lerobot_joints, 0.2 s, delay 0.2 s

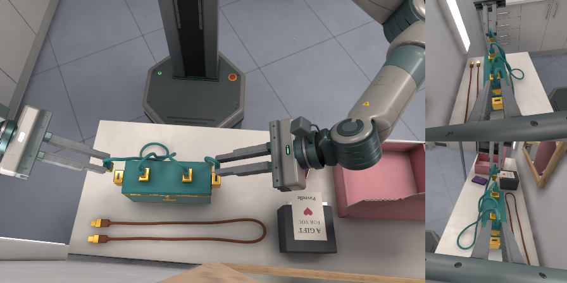R joints 72 41 -63 90 -67 65 -47, 675 -87 1006, 4 80 -59, 100 -5 0, 19. L joints 79 52 -78 89 -48 61 -63, 663 171 1006, 4 -84 -54, -100 -5 1, 19. Torso joints 664. Camera 849 167 1594, -38 -3 -93, -7 100 -1
{"right_j1.pos": 72.1, "right_j2.pos": 41.1, "right_j3.pos": -63.3, "right_j4.pos": 89.8, "right_j5.pos": -66.5, "right_j6.pos": 64.9, "right_j7.pos": -47.0, "right_grip.pos": 15, "left_j1.pos": 79.4, "left_j2.pos": 52.0, "left_j3.pos": -77.9, "left_j4.pos": 88.5, "left_j5.pos": -47.5, "left_j6.pos": 60.7, "left_j7.pos": -63.4, "left_grip.pos": 15, "t1.pos": 663.9}

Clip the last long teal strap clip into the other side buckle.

{"right_j1.pos": 70.1, "right_j2.pos": 39.3, "right_j3.pos": -61.1, "right_j4.pos": 84.8, "right_j5.pos": -61.4, "right_j6.pos": 69.1, "right_j7.pos": -56.6, "right_grip.pos": 0, "left_j1.pos": 78.3, "left_j2.pos": 52.1, "left_j3.pos": -77.4, "left_j4.pos": 88.4, "left_j5.pos": -46.7, "left_j6.pos": 60.3, "left_j7.pos": -64.4, "left_grip.pos": 0, "t1.pos": 664.0}
